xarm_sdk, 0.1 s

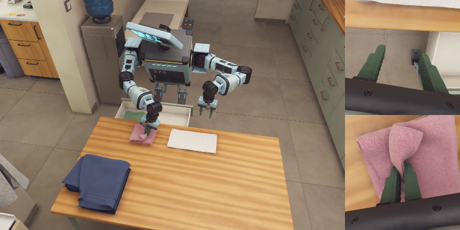R 639 -26 834, 15 -26 -95, -10 -96 25, 7. L 487 326 915, 4 -4 -100, -17 -98 4, 52. Base. Camera 1671 326 2033, -71 -13 -69, -17 98 0
right.set_servo_cartesian([639.5, -25.9, 834.0, 165.4, -9.6, -3.3])
right.set_gripper_position(57)
left.set_servo_cartesian([487.4, 326.1, 914.9, 177.9, -2.4, -9.7])
left.set_gripper_position(403)
base.move(0.0, 0.0, 0.0)

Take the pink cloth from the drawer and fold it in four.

right.set_servo_cartesian([639.6, -25.8, 833.0, 165.1, -9.2, -3.2])
right.set_gripper_position(135)
left.set_servo_cartesian([487.5, 326.0, 914.8, 177.9, -2.4, -9.7])
base.move(0.1, -0.1, 0.0)
